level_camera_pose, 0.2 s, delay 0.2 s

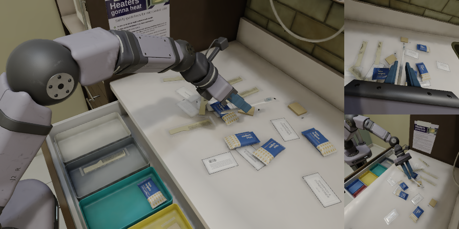R 206 525 561, 69 70 18, 36 -12 -92, 27. Camera 1514, 0 71 70, 100 -1 0
R551631390569570518536488408027

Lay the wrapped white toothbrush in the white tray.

R531630389569570518536488408024
